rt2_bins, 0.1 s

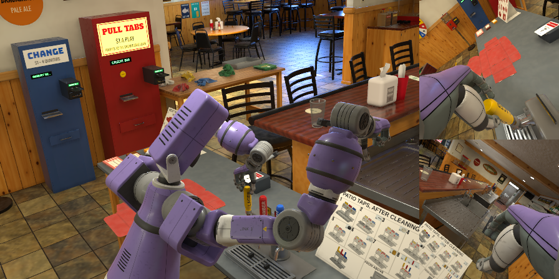R 451 -454 657, 35 7 -93, 92 12 36, 47, tips 15 16 125, 24 77 125, 6 77 125, -10 40 66. L 461 106 311, 0 -2 -100, 9 -100 2, 33, tips 15 -23 125, 24 -70 125, 6 -71 125, -10 -40 66. Base. Camera -504 -1070 1143, 52 77 -37, 80 -59 -8

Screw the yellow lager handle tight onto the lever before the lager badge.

0 128 128 128 128 128 128 131 128 128 128 128 128 128 128 128 128 128 128 128 128 128 128 129 127 152 169 128 128 128 128 128 128 128 128 128 128 128 128 128 128 128
